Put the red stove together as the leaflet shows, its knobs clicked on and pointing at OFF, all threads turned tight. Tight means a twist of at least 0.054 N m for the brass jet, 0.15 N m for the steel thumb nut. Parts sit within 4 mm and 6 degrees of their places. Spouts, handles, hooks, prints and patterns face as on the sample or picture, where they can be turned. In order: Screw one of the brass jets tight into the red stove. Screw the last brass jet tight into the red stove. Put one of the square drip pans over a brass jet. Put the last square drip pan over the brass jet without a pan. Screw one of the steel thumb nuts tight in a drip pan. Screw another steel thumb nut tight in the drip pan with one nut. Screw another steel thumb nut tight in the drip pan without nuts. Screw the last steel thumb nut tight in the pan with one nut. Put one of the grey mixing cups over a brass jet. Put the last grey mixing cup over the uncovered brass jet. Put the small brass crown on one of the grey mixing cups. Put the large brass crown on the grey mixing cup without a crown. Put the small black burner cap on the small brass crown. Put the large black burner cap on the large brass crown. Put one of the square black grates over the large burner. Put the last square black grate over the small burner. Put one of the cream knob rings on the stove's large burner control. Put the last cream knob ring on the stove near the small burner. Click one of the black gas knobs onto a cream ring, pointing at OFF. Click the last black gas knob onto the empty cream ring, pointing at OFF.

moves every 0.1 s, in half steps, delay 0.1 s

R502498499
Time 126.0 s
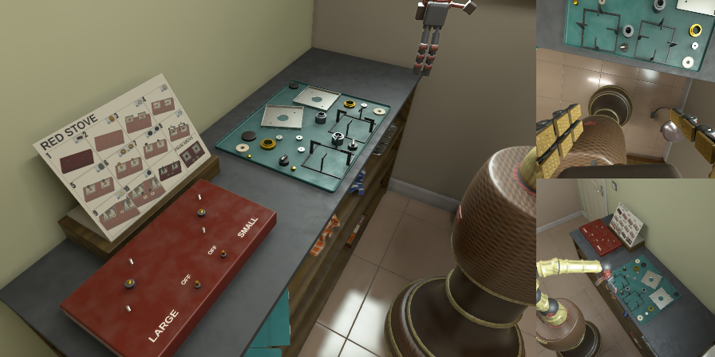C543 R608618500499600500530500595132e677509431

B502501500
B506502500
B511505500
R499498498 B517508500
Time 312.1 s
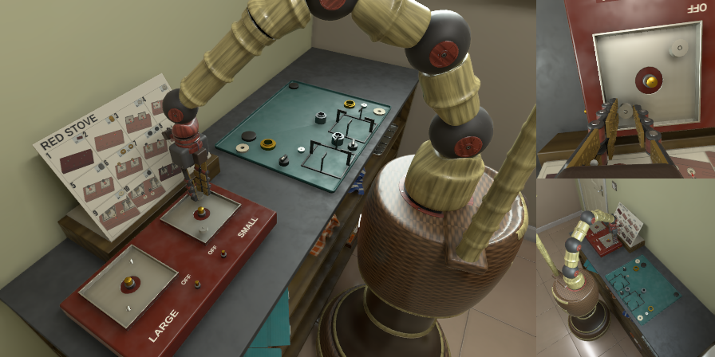C543 R445679431500600500441500419023e529545424

hold
hold
hold
hold
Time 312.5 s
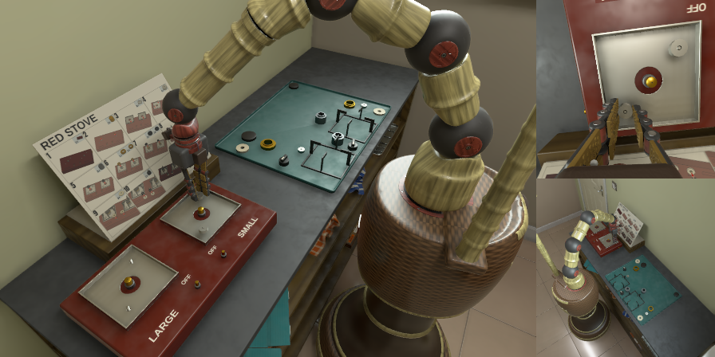C543 R445679431500600500441500419022e529545424

R504496502500526500500
R504496502500570500500
R504496502501602502500
R504496502501614502500
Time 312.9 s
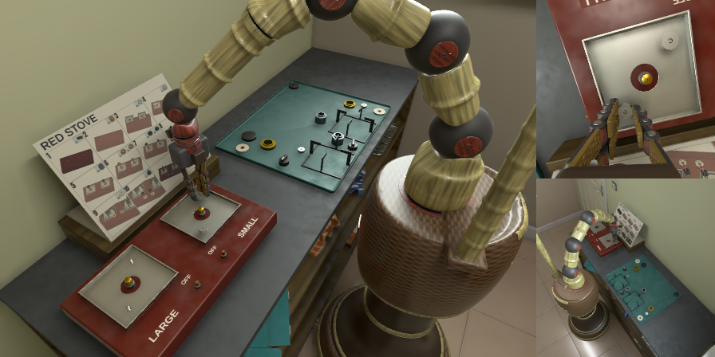C543 R445679431500600500425499434022e529545424

R504496502500618500500
R504496502498618501500
R504496502498618501500
R505496501500618500500
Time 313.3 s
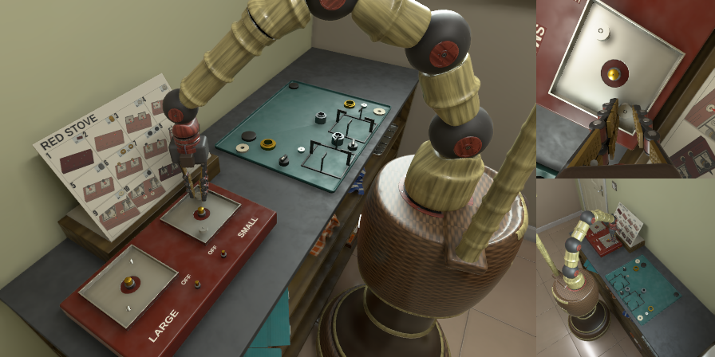C543 R445679432499600500401499511022e529545424

R503496501499618498500
R502496499499618498500
R502496499500620500500
R503496501500620500500
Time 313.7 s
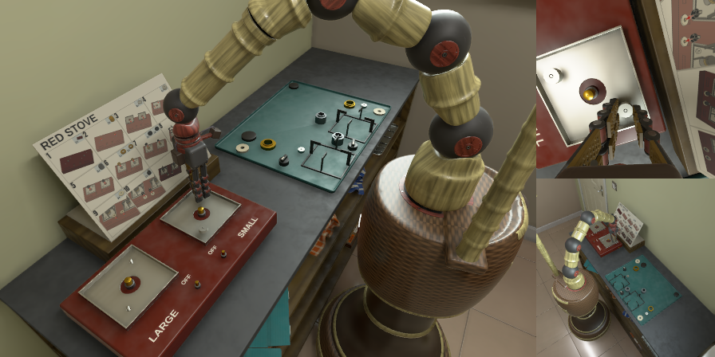C543 R445679432499600500441500581023e529545424

R504496500498618501500
R503496501498618501500
R501496502500618500500
R503496501500620500500
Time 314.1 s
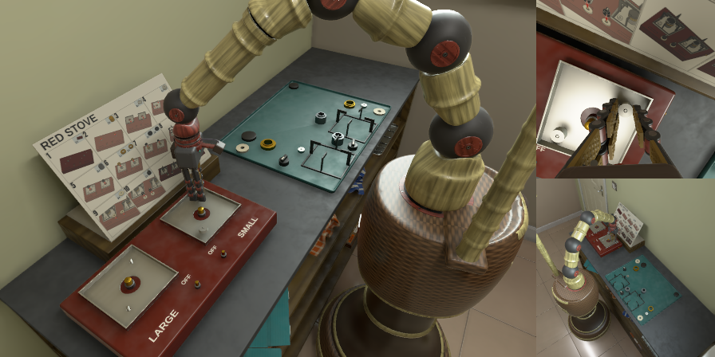C543 R445679432499600500521500598023e529545424

R503496501500618500500
R501496502499618503500
R502496503499618503500
R503496501498618501500
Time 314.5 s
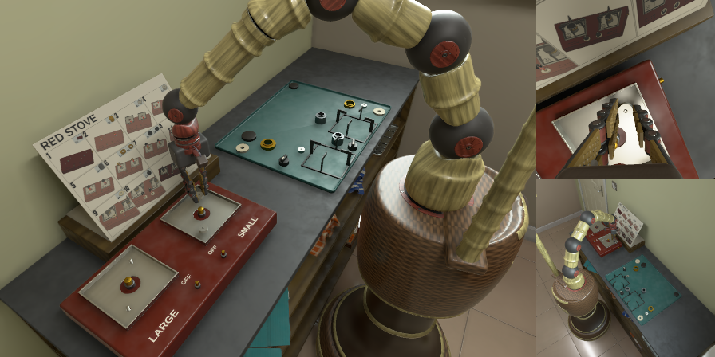C543 R445679432499600500587500549022e529545424

R503496501500618500500
R502496503500618500500
R504496502500594500500
R501496502501548502500
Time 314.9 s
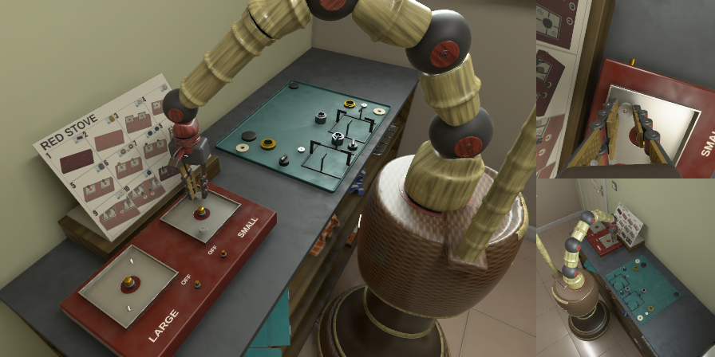C543 R445679432500600500595500468022e529545424

R501496502501516502500
hold
hold
R502496503500522500500
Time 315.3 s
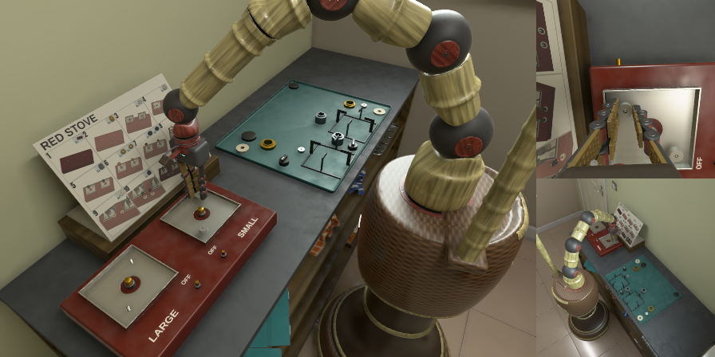C543 R445679432499600500585501448022e529545424

R502496503500540500500
R502496503500534500500
R504496502
hold
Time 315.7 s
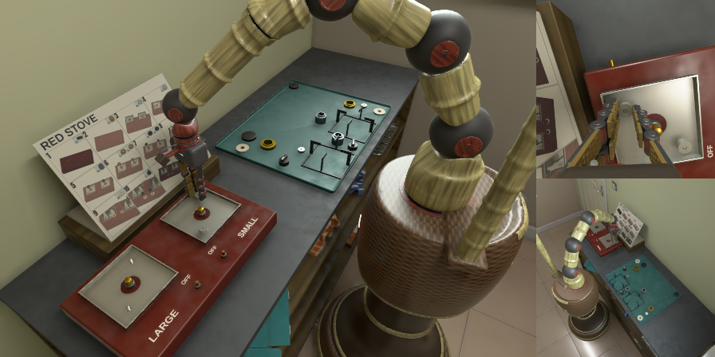C543 R445679431500600499574500433022e529545424

hold
R504496502501500502512
hold
hold
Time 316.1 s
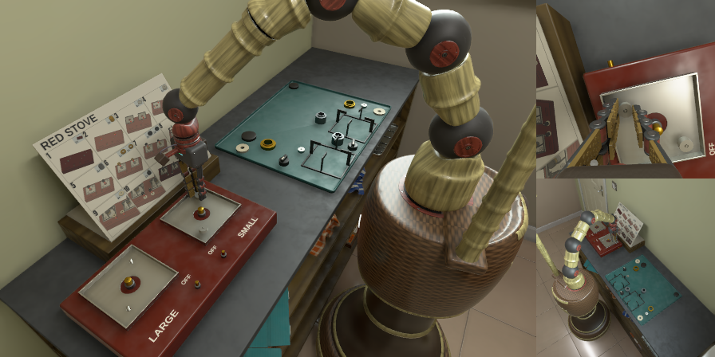C543 R445679431499600499574500432022e529545424

Re482502501
hold
hold
hold
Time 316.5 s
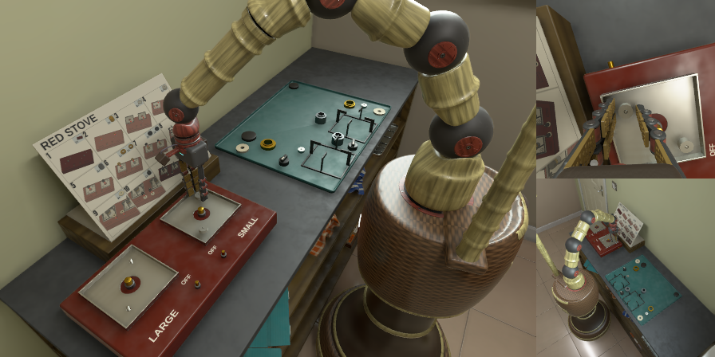C543 R445679432499600500574501432034e529544424

hold
hold
R504482502
R505464504500498500506
R514444512500490500500
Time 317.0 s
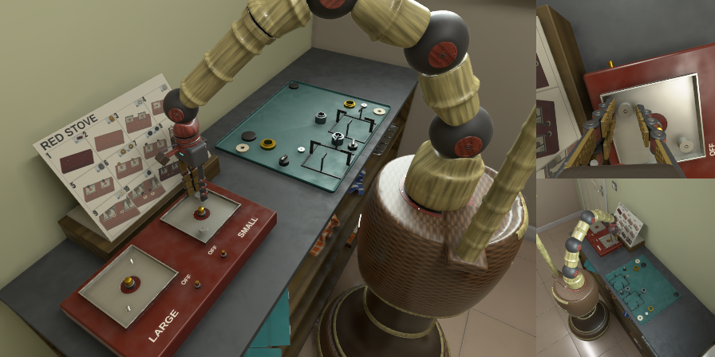C543 R445679432499600500574501432034e529544424

R532438527500476500500
R563450556500460500500
R589472580499446498500
R603492595499440498500
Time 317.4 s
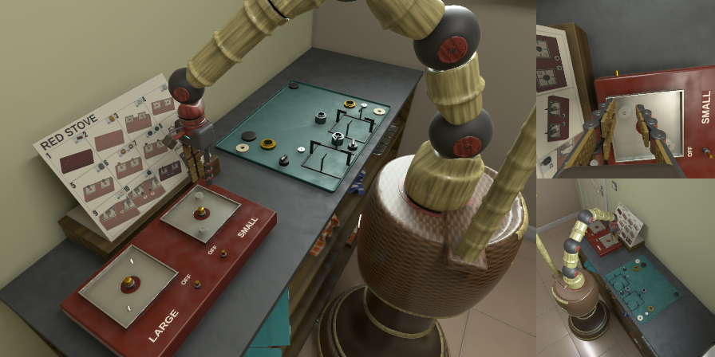C543 R451668438498600500584501446035e538536426

R602500598500440500500
R603504595502440499500
R602504593502440499500
R604506594501440497500
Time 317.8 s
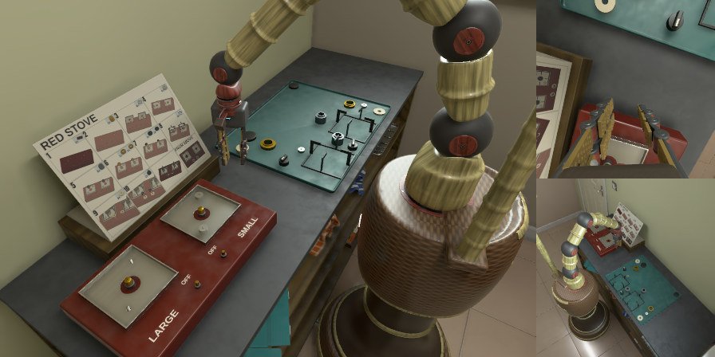C543 R472667458498600499599502486040e550529434

R604506597501440497500
R604506597503440498500
R603506595503440498500
R604506594502440499500
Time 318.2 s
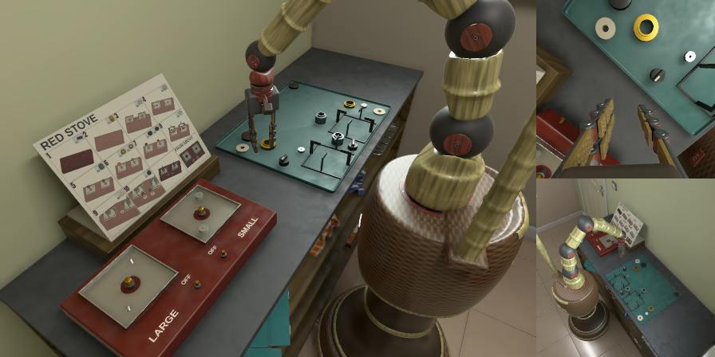C543 R494669478498600499596502530040e561526441

R600506594502440499500
R593512587502444499500
R583518577503450498500
R565528559503458498500
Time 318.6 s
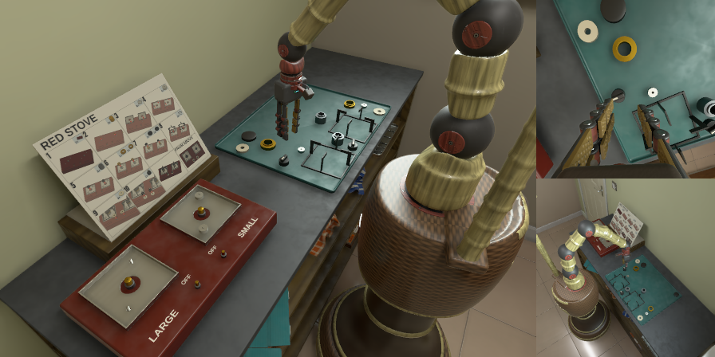C543 R515671497498600499575502567040e570525449

R545532541503468498500
R524528521502480499500
R510518508502488499500
R503508501
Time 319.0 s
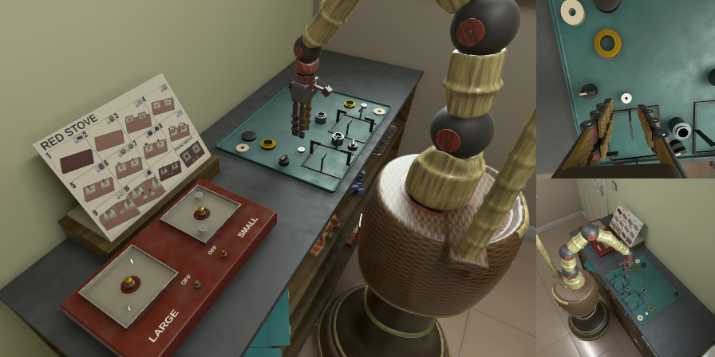C543 R525677507498600500556501583040e571528456

hold
hold
hold
hold
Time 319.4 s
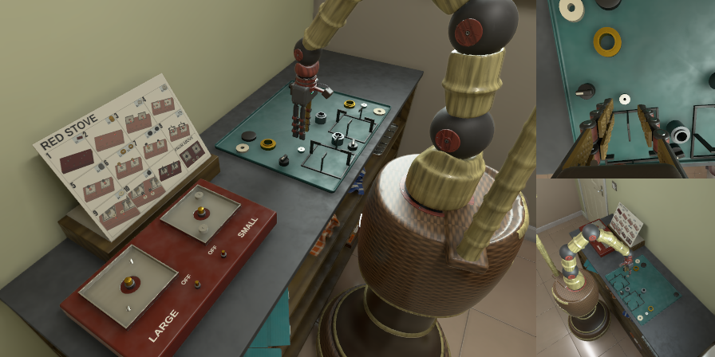C543 R525679507499600500555500584040e571529457

R501496497
R499498494
hold
hold
R501496497
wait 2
R501508497
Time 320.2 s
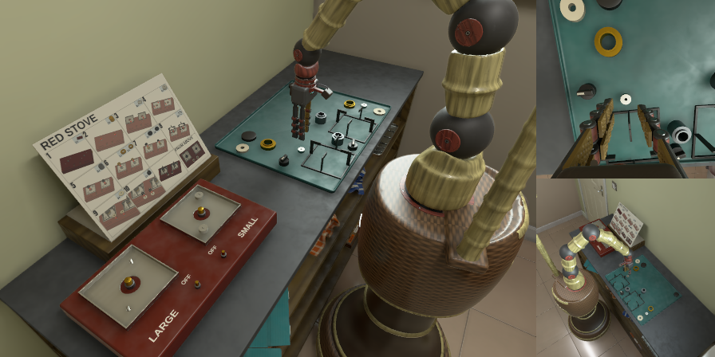C543 R525679507499600500555500584040e570529457

R501520497
R502536499
R502544499
R502548496
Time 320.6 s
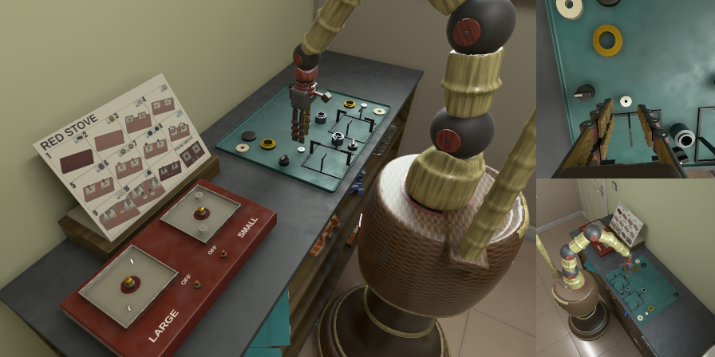C543 R524683507499600500555500584040e568531459

R502544496
R501536497
R502528499
R502518499
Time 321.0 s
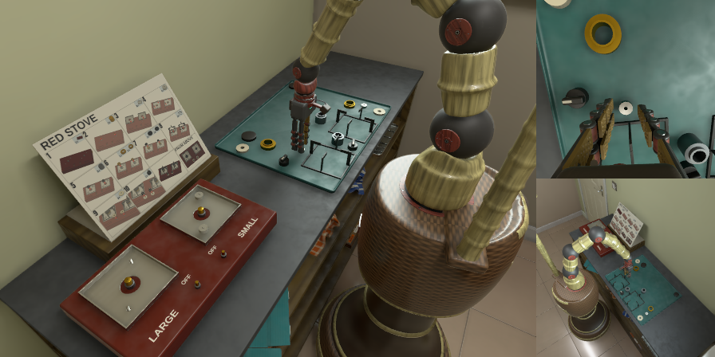C543 R525694507499600500555500584040e564537463

R502510496
hold
R501498497
hold
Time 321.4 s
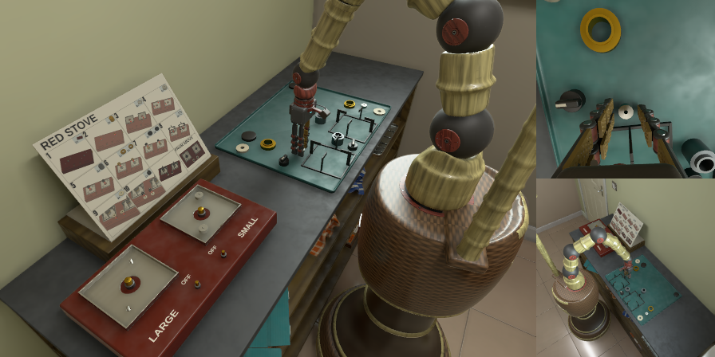C543 R525697507499600500555500584040e563539465

R502496499500500500471
hold
hold
hold
R501498497
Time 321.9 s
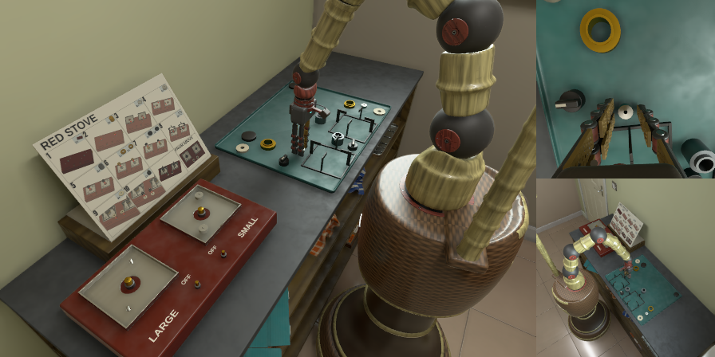C543 R525697507499600500555500584035e563539465

hold
hold
hold
hold
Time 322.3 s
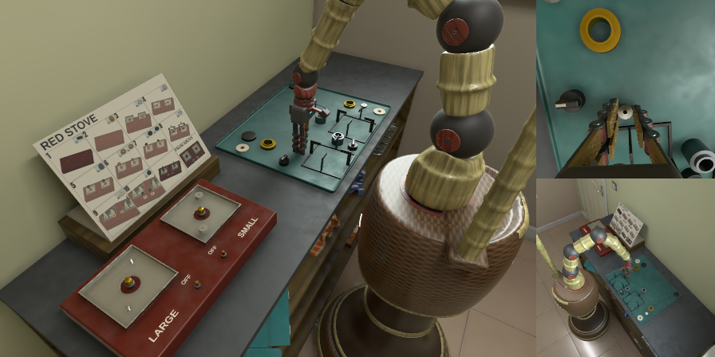C543 R525697507499600500555500584022e563539465

hold
hold
hold
R501484497
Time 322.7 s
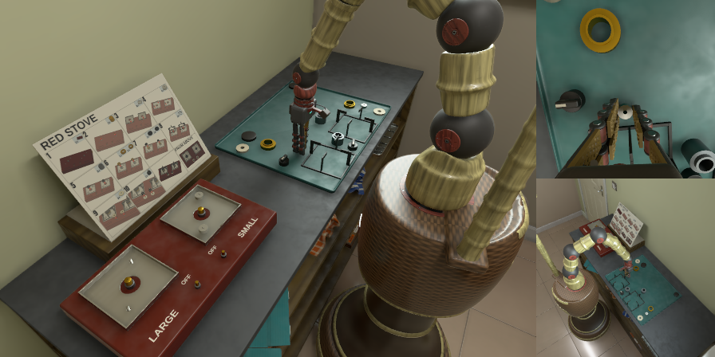C543 R525697507499600500555500584022e563539465

R501466497
R502440499
R501420495500496500500
R493400483500482500500
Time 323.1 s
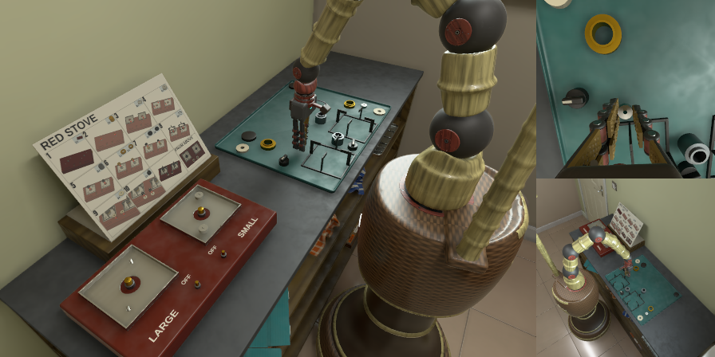C543 R525691507499600500555500584022e566535462

R480396466499466498500
R457420435499448498500
R440452406499434498500
R429478388500428500500
